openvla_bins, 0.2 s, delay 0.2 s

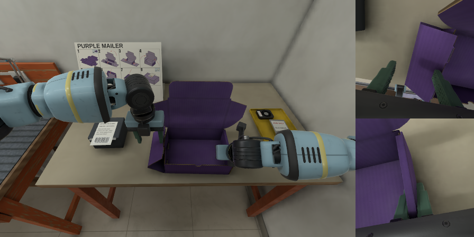R 187 131 607, 2 19 98, 100 1 -2, 9. L -97 74 546, 2 69 73, 100 -1 -2, 66. Base. Head 0 47. Camera 556, 0 -68 -73

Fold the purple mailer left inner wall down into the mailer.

128 128 128 128 128 128 0 141 132 131 147 128 129 168 128 128 128 128 128
